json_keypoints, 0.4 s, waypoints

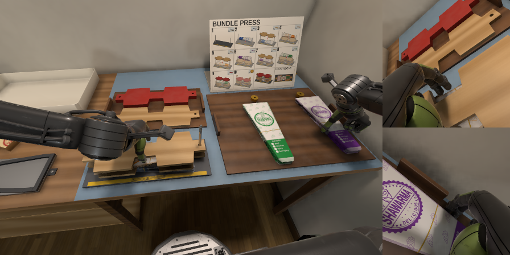R 393 -616 23, 0 1 -100, -7 -100 -1, 71, tips 15 4 124, 23 92 126, 6 89 126, -10 40 66, -22 39 59. L 395 74 79, 1 -1 -100, -100 6 -1, 59, tips 16 -10 125, 24 -84 126, 6 -83 125, -10 -40 63, -22 -39 57. Base. Head -10 49. Camera 98 -16 494, 64 -12 -76, -18 -98 0
{"right": {"points": [393.3, -616.9, 143.3, 396.3, -570.4, 23.7, 390.3, -661.2, 22.9], "thumb": [15.1, 4.2, 124.4], "index": [23.4, 91.6, 125.6], "middle": [6.1, 88.8, 125.5], "ring": [-10.0, 40.0, 66.0], "little": [-21.6, 39.2, 59.3]}, "left": {"points": [393.8, 75.3, 198.9, 355.8, 76.6, 78.5, 434.4, 71.5, 79.4], "thumb": [15.5, -9.9, 124.6], "index": [24.3, -83.8, 125.8], "middle": [6.2, -83.4, 125.2], "ring": [-10.0, -40.0, 62.6], "little": [-21.6, -39.2, 56.5]}, "base": [0.0, 0.0, 0.000], "head": [-0.180, 0.859]}

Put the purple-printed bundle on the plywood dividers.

{"right": {"points": [394.0, -613.8, 160.3, 396.3, -576.9, 40.7, 391.6, -648.2, 39.9], "thumb": [17.0, 39.1, 119.4], "index": [22.5, 72.9, 125.4], "middle": [6.2, 70.9, 122.3], "ring": [-9.9, 40.0, 60.9], "little": [-20.5, 39.2, 56.0]}, "left": {"points": [396.4, 76.3, 211.3, 358.6, 77.6, 90.9, 436.7, 72.5, 91.8], "thumb": [15.4, -9.8, 124.6], "index": [24.3, -83.6, 125.8], "middle": [6.1, -83.3, 125.3], "ring": [-10.0, -40.0, 65.8], "little": [-21.6, -39.2, 58.9]}, "base": [0.5, 0.1, -0.001]}
